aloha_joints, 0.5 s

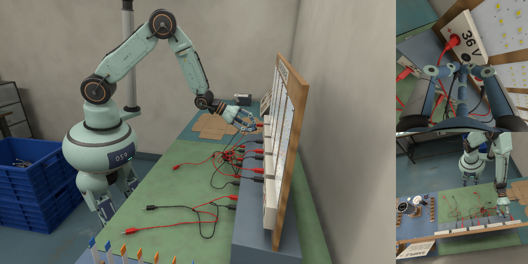R joints -39 38 115 27 -46 45, 534 362 172, 84 31 -44, 51 -74 44, 3, tips 0 -13 145, 3 2 141, -11 8 146. Torso joints 283. Base. Camera 860 -543 556, -52 75 -40, 82 57 -1
[-0.679, 0.669, 2.001, 0.463, -0.796, 0.789, 0.02, 0.000, -0.013, 0.145, 0.003, 0.002, 0.141, -0.011, 0.008, 0.146, 0.283, 0.000, 0.000, 0.000]

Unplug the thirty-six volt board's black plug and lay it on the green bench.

[-0.621, 0.630, 2.079, 0.174, -0.781, 0.908, 0.00, 0.000, 0.003, 0.136, -0.005, -0.002, 0.136, 0.006, -0.011, 0.131, 0.283, 0.000, 0.000, 0.000]
